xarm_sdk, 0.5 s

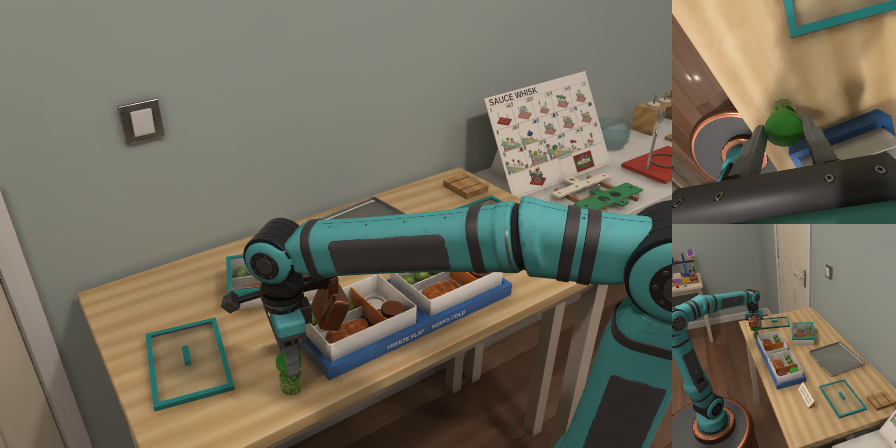R 442 287 72, 0 0 -100, 97 -22 0, 44. Base. Camera -297 609 812, 74 -43 -51, -52 -85 -4
arm.set_servo_cartesian([441.8, 286.7, 72.1, 179.9, 0.0, 77.1])
arm.set_gripper_position(341)
base.move(0.0, 0.0, 0.0)

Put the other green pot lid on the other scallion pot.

arm.set_servo_cartesian([441.1, 286.3, 47.4, 179.9, 0.1, 77.1])
arm.set_gripper_position(265)
base.move(-0.1, 0.2, 0.0)
